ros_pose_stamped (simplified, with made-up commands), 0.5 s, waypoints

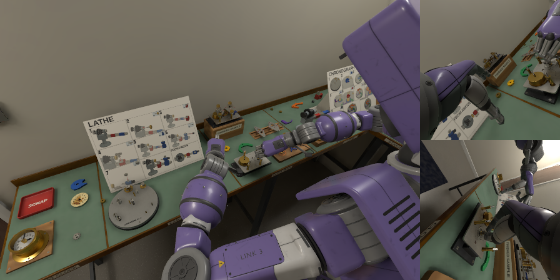R 490 11 59, 59 13 -80, -4 99 13, 0, tips 15 36 125, 16 56 126, 6 44 72, -10 40 64. L 527 205 118, 42 -19 -89, -75 48 -45, 96, tips 15 12 123, 24 -105 124, 6 -106 125, -10 -40 66. Base. Camera 31 498 713, 66 -34 -67, -46 -89 0
right_pose: {position: {x: 0.4896, y: 0.0106, z: 0.0587}, orientation: {x: 0.003, y: 0.948, z: 0.069, w: 0.311}}
right_gripper: {position: 0.0000}
right_thumb: {thumb_x: 0.0148, thumb_y: 0.0356, thumb_z: 0.1246}
right_index: {index_x: 0.0162, index_y: 0.0558, index_z: 0.1262}
right_middle: {middle_x: 0.0064, middle_y: 0.0437, middle_z: 0.0720}
right_ring: {ring_x: -0.0098, ring_y: 0.0402, ring_z: 0.0640}
left_pose: {position: {x: 0.5266, y: 0.2047, z: 0.1177}, orientation: {x: -0.471, y: 0.850, z: -0.189, w: 0.140}}
left_gripper: {position: 0.0960}
left_thumb: {thumb_x: 0.0151, thumb_y: 0.0123, thumb_z: 0.1230}
left_index: {index_x: 0.0239, index_y: -0.1054, index_z: 0.1243}
left_middle: {middle_x: 0.0061, middle_y: -0.1062, middle_z: 0.1253}
left_ring: {ring_x: -0.0098, ring_y: -0.0399, ring_z: 0.0659}
base: {forward: 0.0000, left: 0.0000, turn_left: 0.000}

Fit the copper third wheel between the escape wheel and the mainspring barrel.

right_pose: {position: {x: 0.4896, y: 0.0107, z: 0.0588}, orientation: {x: 0.003, y: 0.948, z: 0.069, w: 0.311}}
right_gripper: {position: 0.0042}
right_thumb: {thumb_x: 0.0148, thumb_y: 0.0329, thumb_z: 0.1246}
right_index: {index_x: 0.0153, index_y: 0.0605, index_z: 0.1252}
right_middle: {middle_x: 0.0064, middle_y: 0.0437, middle_z: 0.0742}
right_ring: {ring_x: -0.0098, ring_y: 0.0402, ring_z: 0.0661}
left_pose: {position: {x: 0.5265, y: 0.2047, z: 0.1177}, orientation: {x: -0.471, y: 0.850, z: -0.188, w: 0.141}}
left_thumb: {thumb_x: 0.0150, thumb_y: 0.0120, thumb_z: 0.1231}
left_index: {index_x: 0.0235, index_y: -0.1056, index_z: 0.1243}
left_middle: {middle_x: 0.0055, middle_y: -0.1062, middle_z: 0.1253}
left_ring: {ring_x: -0.0098, ring_y: -0.0399, ring_z: 0.0658}
base: {forward: 0.0000, left: 0.0001, turn_left: 0.000}
